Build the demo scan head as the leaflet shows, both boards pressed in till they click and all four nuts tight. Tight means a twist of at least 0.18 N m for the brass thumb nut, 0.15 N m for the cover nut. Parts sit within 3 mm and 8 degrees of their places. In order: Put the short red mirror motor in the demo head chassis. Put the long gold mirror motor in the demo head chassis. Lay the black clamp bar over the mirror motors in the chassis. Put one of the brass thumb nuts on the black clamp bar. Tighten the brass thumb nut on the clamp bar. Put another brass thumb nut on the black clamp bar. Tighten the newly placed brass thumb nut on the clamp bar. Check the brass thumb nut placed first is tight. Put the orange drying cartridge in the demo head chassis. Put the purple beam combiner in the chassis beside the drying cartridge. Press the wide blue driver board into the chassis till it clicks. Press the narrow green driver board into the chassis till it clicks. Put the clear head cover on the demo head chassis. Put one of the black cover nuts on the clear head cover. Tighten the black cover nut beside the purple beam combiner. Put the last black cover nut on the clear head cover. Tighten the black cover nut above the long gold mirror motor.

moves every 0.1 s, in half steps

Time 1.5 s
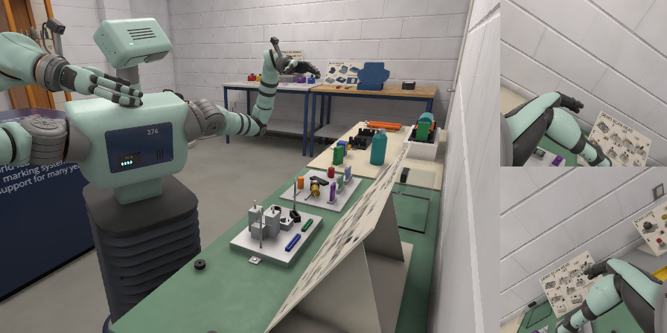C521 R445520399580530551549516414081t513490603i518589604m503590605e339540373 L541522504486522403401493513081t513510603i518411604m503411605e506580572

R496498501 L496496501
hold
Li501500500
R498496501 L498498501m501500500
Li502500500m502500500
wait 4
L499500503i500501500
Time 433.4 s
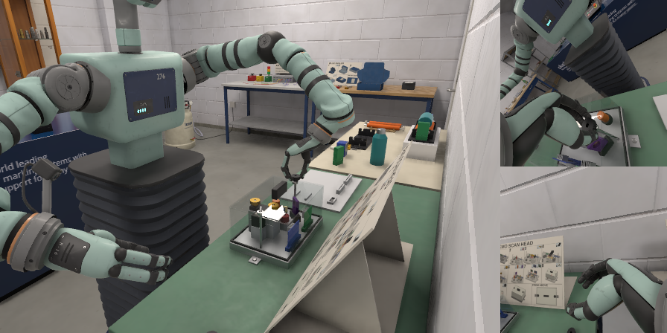C521 R467567335554557561575500434036t513515604i520563605m506563605e367548367 L531585448499600500600501502019t514476605i520444606m505445606e517503496

L501498502499600498500
L501498502499600498500
L499498503499598498500
L497498503499598498500
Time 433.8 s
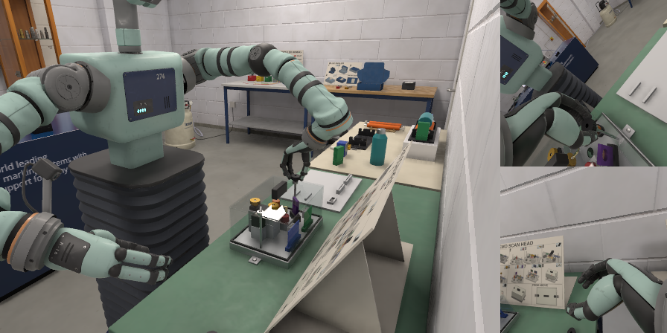C521 R467567335554557561575500434036t513515604i520563605m506563605e367548367 L531586448500600499574500433018t513476605i521445605m505445606e511511486

L497498503502592499500
L500496504502558499500
hold
hold
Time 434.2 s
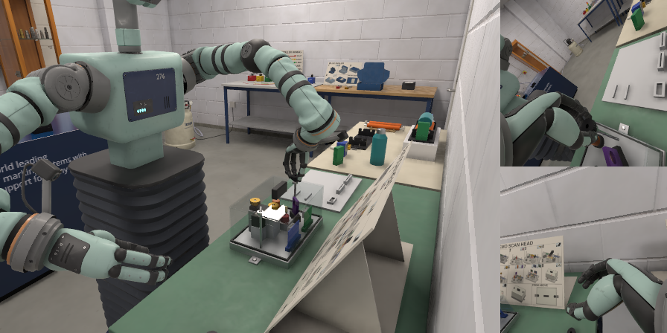C521 R467567335554557562575500434036t513515604i520563605m506563605e367548367 L531586448500600500547500412019t512477605i521446605m505445605e506508481

hold
hold
Lt500494498i499503499m500504499
Lt500498500i500501500m500501500
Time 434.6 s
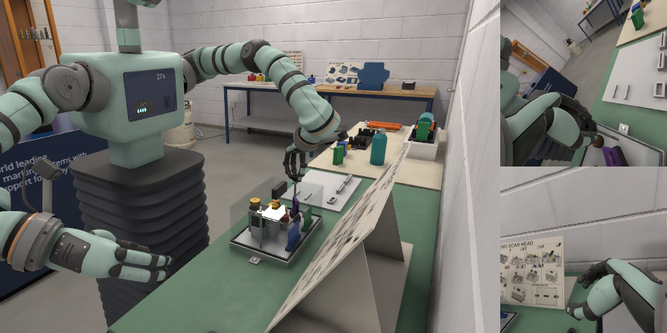C521 R467567335554557561575500434036t513515604i520563605m506563605e367548367 L531586448500600500547500412019t512477605i521446605m505445606e506508481

Lt500501500i500499500m500499500
Lt500501500i500499500m500499500
Lt500502500i500498500m500498500
Lt500503500i500498500m500498500
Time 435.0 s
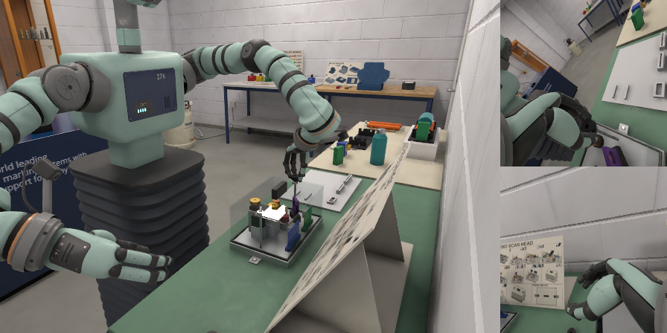C521 R468567335554557562575500434036t513515604i520563605m506563605e367548367 L531585448500600500547500412023t512479605i521444605m505443606e506508481

Lt500506500i500494500m500494499
Lt500506500i500494500m500494499
Lt501504500
Li499498500
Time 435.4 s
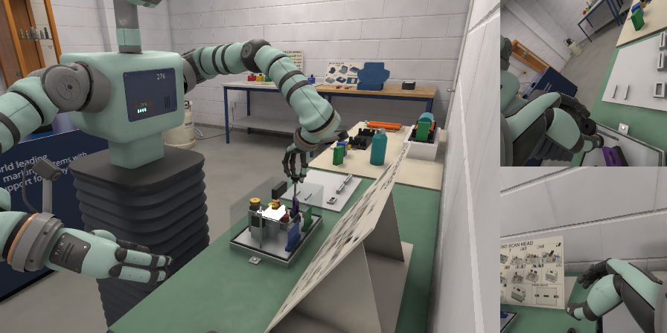C521 R467567335554557562575500434036t513515604i520563605m506563605e367548367 L531585448500600500547500412035t512484605i521438605m505437605e506508481

hold
hold
L497498503500492500500
L499498503500454500500
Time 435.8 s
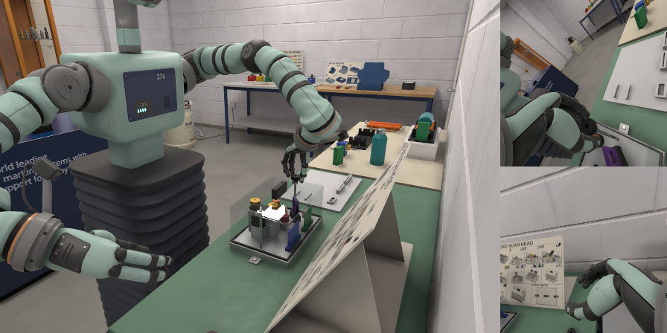C521 R467567335554557561575500434036t513515604i520563605m506563605e367548367 L531586448500600501553500415035t513484605i520437605m505437605e506509481

L501498502500416500500m501500500
L503498503498400501500
L502498506498398501500
L500496506500398500500
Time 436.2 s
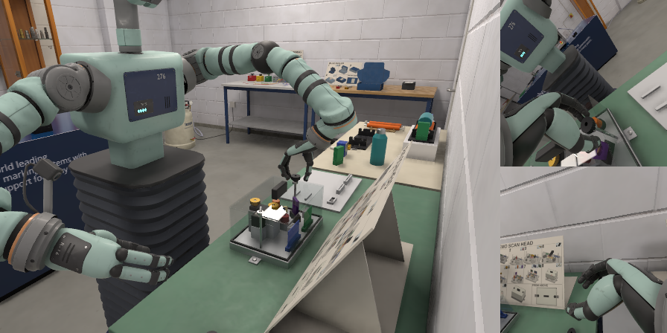C521 R468567335554557562575500434036t513515604i520563605m506563605e367548367 L532586448500600500594500465035t513485605i520437605m506437605e513509488

L498494507500396500500
L498494507498398501500
L498496505498398501500
L498496505498398501500
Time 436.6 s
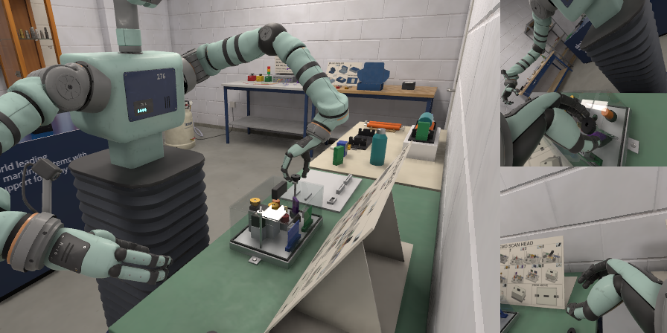C521 R467567335554557562575500434036t513515604i520563605m506563605e367548367 L532586449500600501586500550035t513485605i520437605m506437605e518497500

L498496505498398501500
L498496505497398499500
L498496505499398498500
L497496503500398500500
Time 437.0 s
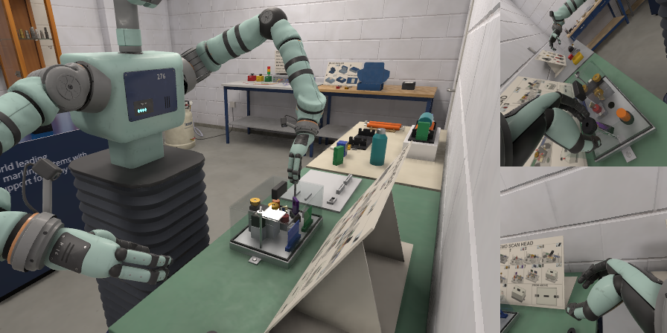C521 R467567335554557562575500434036t513515604i520563605m506563605e367548367 L531586449500600500526500597035t513485605i520437605m506437605e518486510

L494496502498398501500
L493498505500398500500
L496498508502400499500e536560561
L500494504501400497500
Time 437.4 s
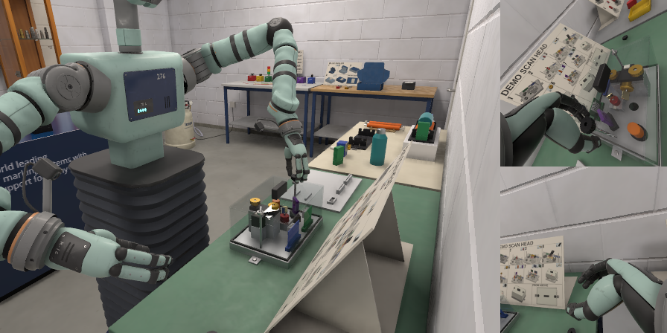C521 R468567335554557561575500434036t513515604i520563605m506563605e367548367 L531586449499600501450499587035t513485605i520437605m506437605e524492525

L497494499499398498500
L495496498499398498500e488504434
L495496498499398498500
L497496497501398497500e471500411
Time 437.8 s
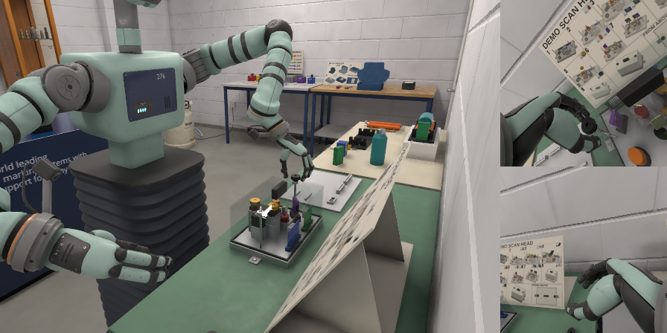C521 R467567335554557562575500434036t513515604i520563605m506563605e367548367 L530586449499600500403499526035t513485605i520437605m506437605e523494514

L499496498501398497500
L500496500501398497500
L498496501501398497500
L497496499502398499500
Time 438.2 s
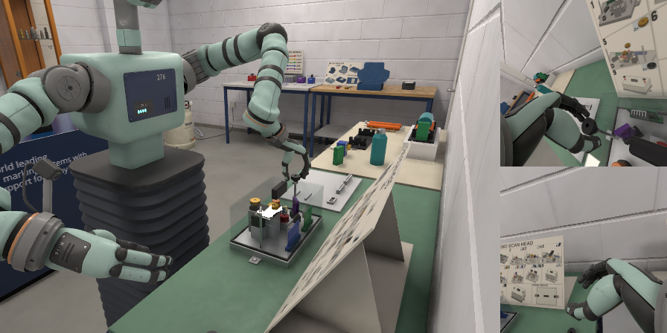C521 R468567335554557561575500434036t513515604i520563605m506563605e367549367 L531586448500600500413500450035t513485605i520437605m506437605e517497499

L499498498502398499500
L500498500500398500500
L500498500500400500500
L501496504500400500500
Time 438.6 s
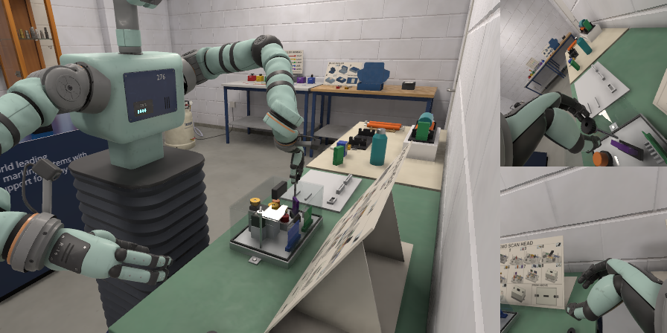C521 R467567335554557561575500434036t513515604i520563605m506563605e367548367 L531586448499600500465500406035t513485605i520437605m506437605e513506489

L502498506499400498500
L500498506500400500500
L500498506500410500500
L500498506500448500500
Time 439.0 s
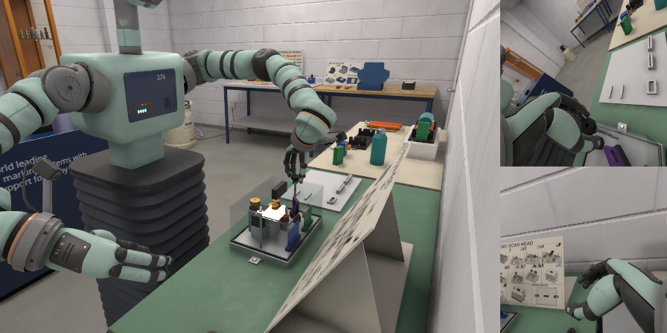C521 R468567335554557561575500434036t513515604i520563605m506563605e367548367 L531586448500600500542500409035t513485605i520437605m506437605e513515488

L500498504500484500500
hold
hold
hold
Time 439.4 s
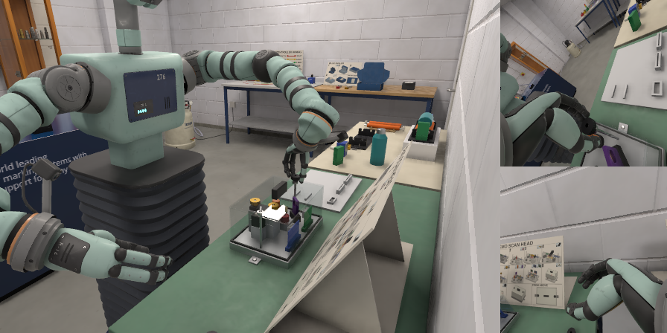C521 R467567335554557561575500434036t513515604i520563605m506563605e367549367 L531586448500600500545500411035t513485605i520437605m506437605e514516488

hold
hold
hold
hold
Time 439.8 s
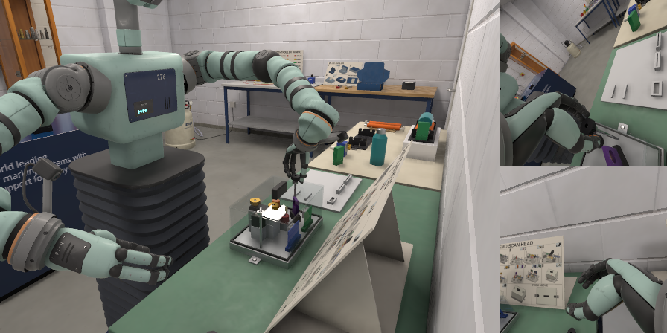C521 R468567335554557561575500434036t513515604i520563605m506563605e367549367 L531586448500600500545500410035t513485605i520437605m506437605e514516488

L498498505
hold
hold
hold
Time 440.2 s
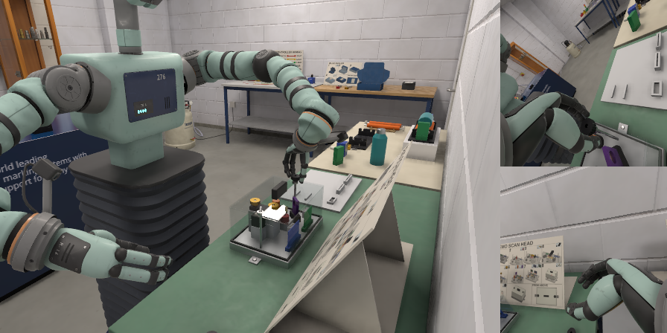C521 R467567335554557561575500434036t513515604i520563605m506563605e367549367 L531586448500600500544500410035t513485605i520437605m506437605e514516488

hold
hold
hold
hold
Lt500494500i500505500m500505500
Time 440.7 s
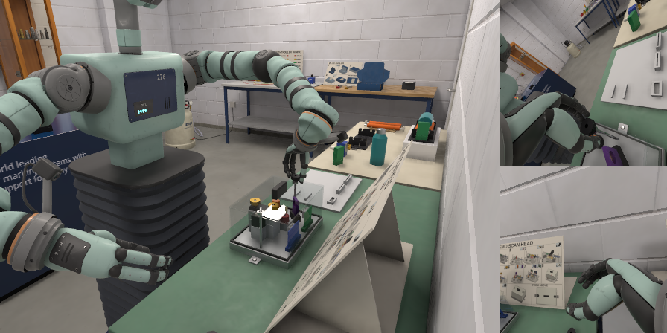C521 R467567335554557561575500434036t513515604i520563605m506563605e367549367 L531586448500600500544500410035t513485605i520437605m506437605e514516488

hold
Lt500494500i500506500
Lt500494500i500506500m500505500
Lt500495500i500506500m500505500
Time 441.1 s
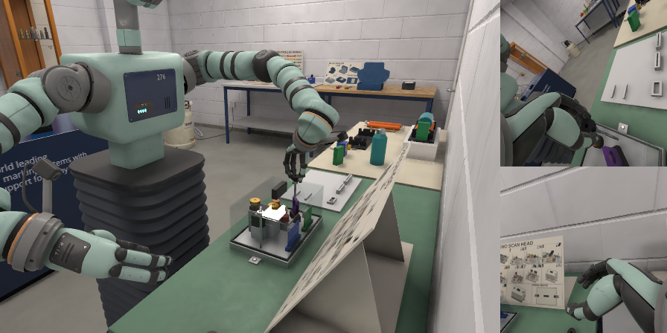C521 R467567335554557561575500434036t513515604i520563605m506563605e367549367 L531586448500600500544500410023t513478605i520444606m506442605e514516488

Lt500495499i500502499
Lt500497499i500503499m499501500
Lt500492498i499504499m499502499
Lt501488497i499506499m499504498
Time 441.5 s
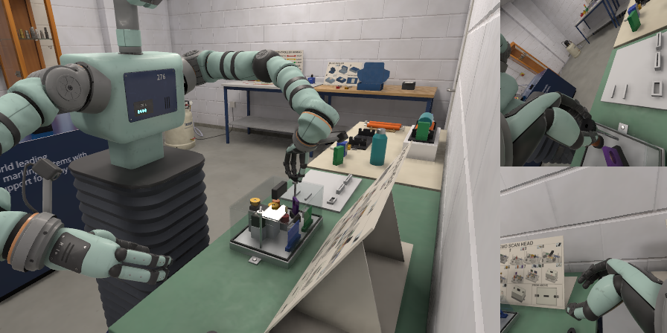C521 R467567335554557561575500434036t513515604i520563605m506563605e367549367 L531586448500600500544500410021t513477605i520445605m505443606e514516488

Lm500505498
L499496503500520500500t501488497i499508498m500505498
L497494503500560500500
L497494503499590498500e498468501
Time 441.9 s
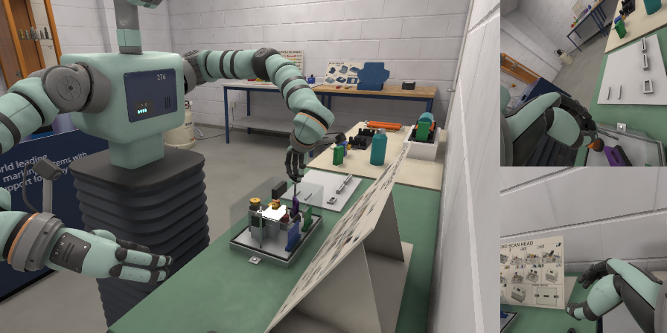C521 R468567335554557561575500434036t513515604i520563605m506563605e367549367 L531586448500600500525500403019t513476605i520445606m505444605e513513488

L496496501500600500500
L496494501500602500500
L497494503500602500500
L497496503500600500500
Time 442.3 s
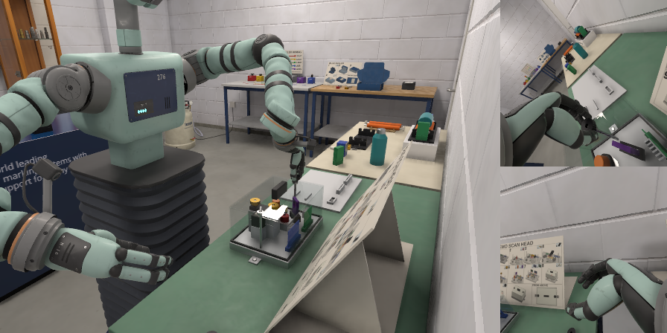C521 R468567335554557562575500434036t513515604i520563605m506563605e367549367 L531586448500600500449500414019t514476605i520445606m505444605e514504491

L497496503498600501500
L498496505498602501500
L498496505500600500500e521474550
L498496505500600500500
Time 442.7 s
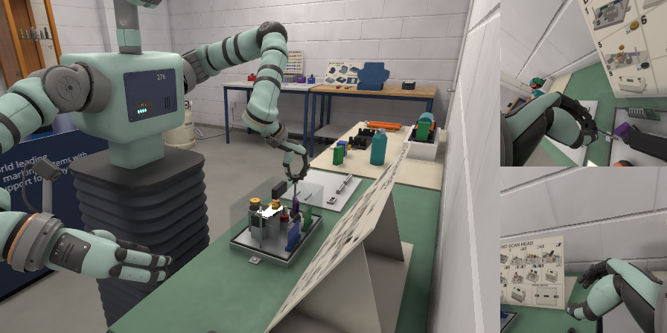C521 R468567335554557562575500434036t513515604i520563605m506563605e367548367 L531586448500600500403500475018t514475605i520445606m505444605e518496501

L498496505500602500500t499489497
L498496507500600500500
L500496506499600503500
L500496506499600503500
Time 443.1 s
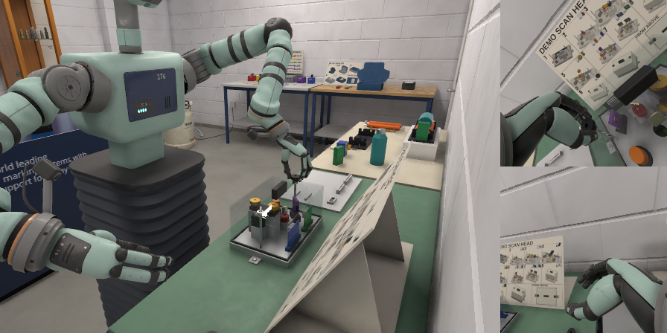C521 R468567335554557562575500434036t513515604i520563605m506563605e367548367 L530586449500600501409500542018t513475605i520445606m505443605e523493516

L500496506498600501500
L501496508500600500500e507498547
L500498506501598502500
L503498501496596501500t501491497i498509497m501508498
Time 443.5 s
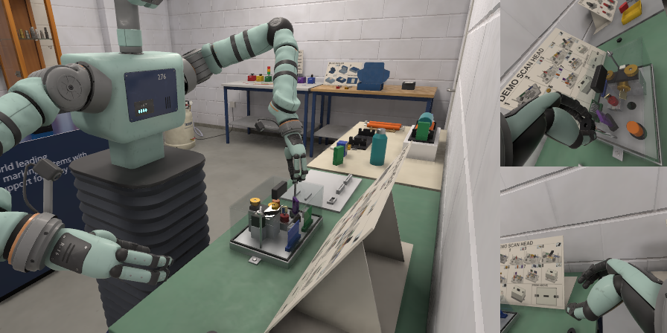C521 R468567335554557561575500434036t513515604i520563605m506563605e367549367 L530586449500600502474499597018t511474604i520444606m505442605e523490524

L506494500496598500500e456454405
L504492500498600501500e478498429
L504496505503600501500t502488496i499506498m500504498e496530450
L506498504502600499500
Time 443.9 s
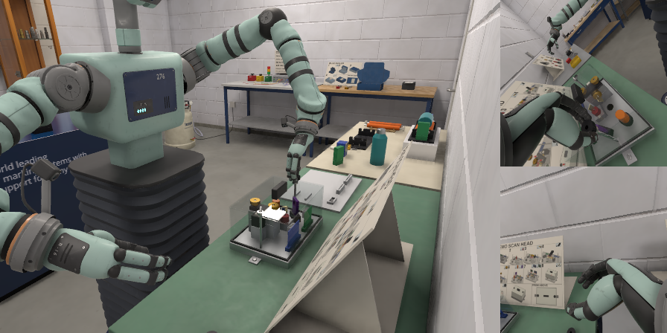C521 R467567335554557561575500434036t513515604i520563605m506563605e367548367 L531586449500600499548501588019t513477605i519446605m506444605e518488509

L505498502502600499500
L505496502502600499500
L503496501500600500500t499489497i499507498m499506498
L502498499499600498500
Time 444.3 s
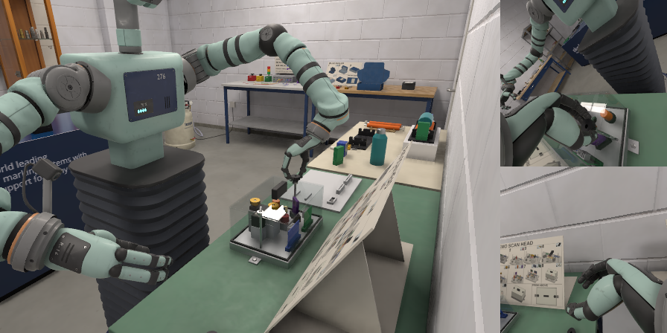C521 R467567335554557561575500434036t513515604i520563605m506563605e367548367 L531586449499600500596501528019t514475604i520445605m506443605e518500499

L502498499499600498500
L500498500500600500500
L497498499500602500500
L496498500499602498500
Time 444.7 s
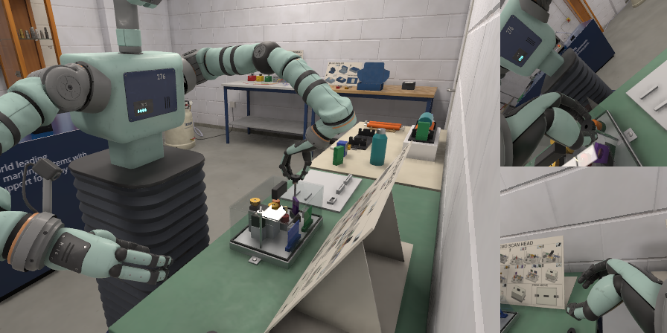C521 R468567335554557561575500434036t513515604i520563605m506563605e367548367 L531586449499600500588501452019t513475604i519445605m505443605e513511488

L494498502499600498500e462498454
L494498502499584498500
L494498502499546498500
hold
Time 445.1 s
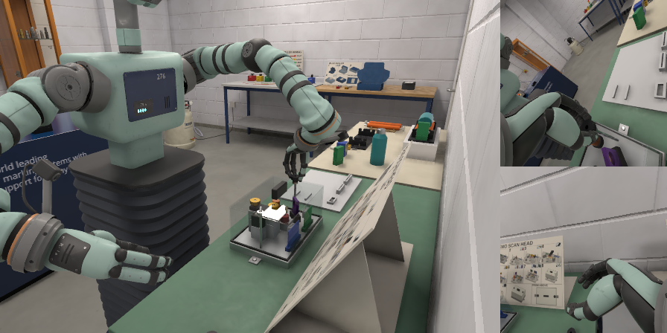C521 R467567335554557562575500434036t513515604i520563605m506563605e367548367 L531586449500600500547500412019t514477604i519446605m505445605e506508481

L497498503
hold
hold
Lt499491498i500504499m500503499
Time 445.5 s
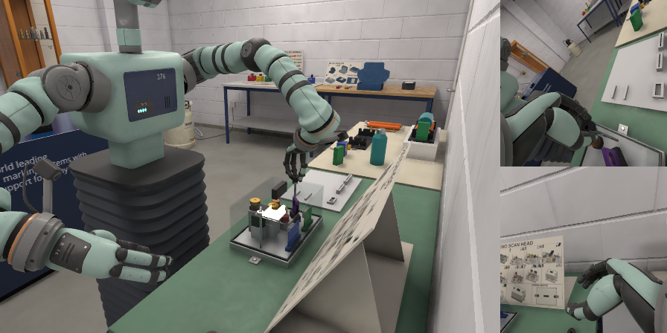C521 R468567335554557562575500434036t513515604i520563605m506563605e367548367 L531586449500600500546500411019t514477605i519447605m505445605e506507481

Lt500497500i500501500m500501500
Lt500501500i500499500m500499500
Lt500501500i500499500
Lt500501500i500498500m500498500
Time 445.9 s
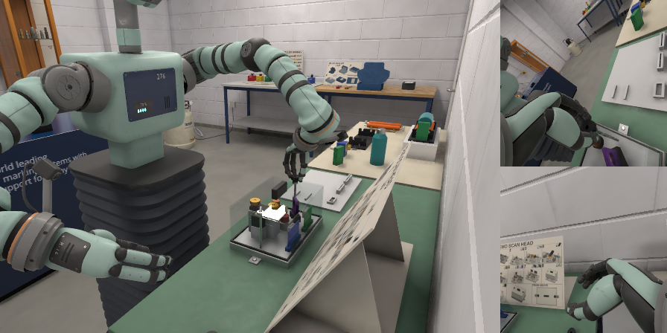C521 R467567335554557561575500434036t513515604i520563605m506563605e367548367 L531586449500600500547500412022t514479605i520445605m505444605e506507481

Lt500502500i500497500m500497500
Lt500506499i500494500m500494500
Lt499506499i500494500
Lt499504500i500495500
Lm500498500
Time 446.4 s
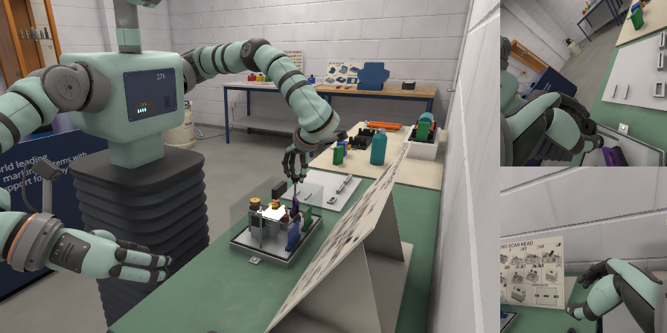C521 R467567335554557562575500434036t513515604i520563605m506563605e367548367 L531586449500600500547500412034t513484604i520439605m505438605e506508481

L500496504500494500500
L499496503500458500500
L501498502500418500500
L501498504500400500500
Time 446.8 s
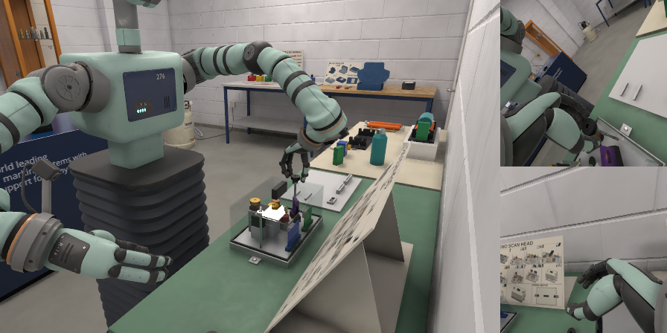C521 R467567335554557562575500434036t513515604i520563605m506563605e367548367 L531586448500600500572500431035t513485605i520437605m505437605e509510483

L502498506498398501500
L500498506498398501500
L498496505498398501500
L498496505498398501500
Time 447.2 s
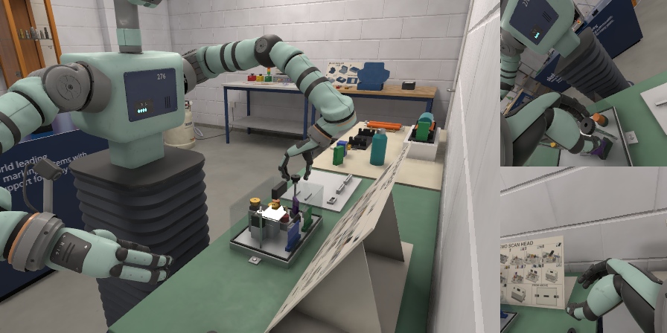C521 R468567335554557561575500434036t513515604i520563605m506563605e367548367 L532586449500600500600500501035t513485605i520437605m505437605e516504493

L498494505498396501500
L498496505498396501500
L498496505498398501500
L500496504500398500500
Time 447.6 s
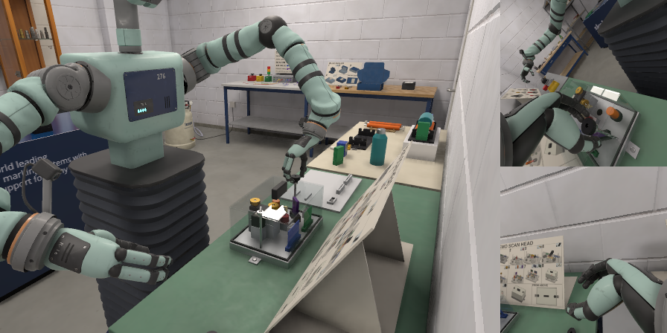C521 R467567335554557562575500434036t513515604i520563605m506563605e367548367 L531586449500600500569500572035t513485605i520437605m505437605e518491505

L498496505500398500500
L497496503498398501500
L496496501497398499500
L496500506502400499500e538538584
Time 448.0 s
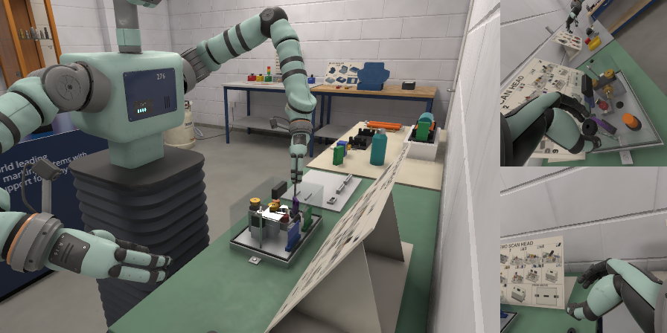C521 R467567335554557562575500434036t513515604i520563605m506563605e367548367 L531586448500600499498501600035t513485605i520437605m505437605e520486517

L497498510502400499500
L500494504499398498500e521546522
L500494500499398498500
L495496498499398498500
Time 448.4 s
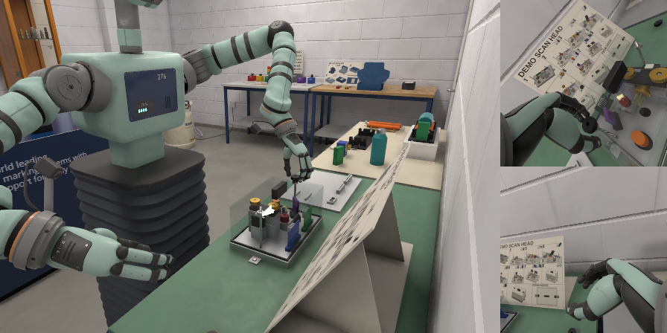C521 R468567336554558561575500434036t513515604i520563605m506563605e367548367 L531586449499600500436499576035t513485605i520437605m505437605e525495523

L495498498499398498500e478494418
L497498499501400497500
L497496499501398497500
L498496501501398497500
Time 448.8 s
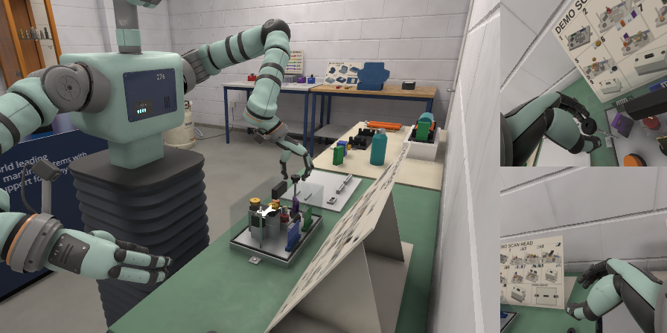C521 R467567335554557562575500434036t513515604i520563605m506563605e367549367 L530586449499600499400499499035t513485605i520437605m505437605e520495506

L500498500502398499500
L500498500502398499500
L498498501502398499500
L500496500500400500500
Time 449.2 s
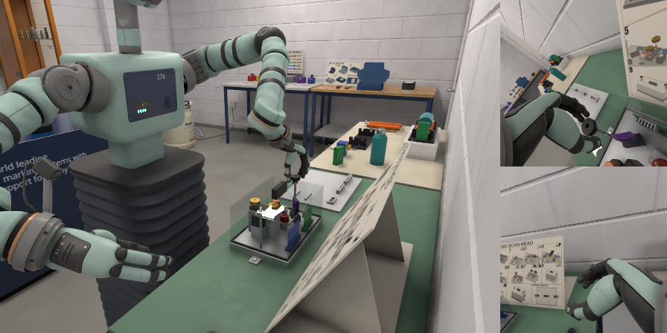C521 R468567335554557561575500434036t513515604i520563605m506563605e367548367 L531586448499600500430500428035t513485605i520437605m505437605e515501494

L501496502499400498500
L501498504499400498500
L500498504500400500500
L500498506500400500500
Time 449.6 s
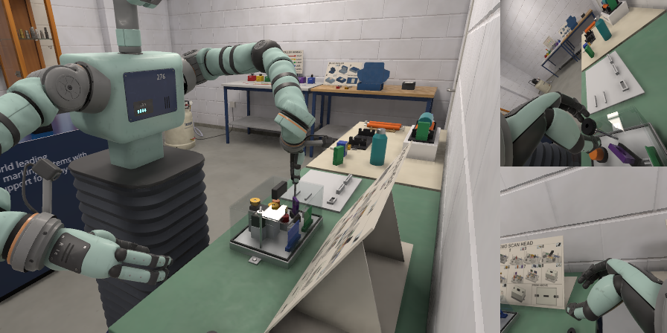C521 R467567335554557561575500434036t513515604i520563605m506563605e367548367 L531586448500600500501500400035t513485605i520437605m505437605e513510488

L500498506500408500500
L498498507500444500500
L498498505500482500500
hold
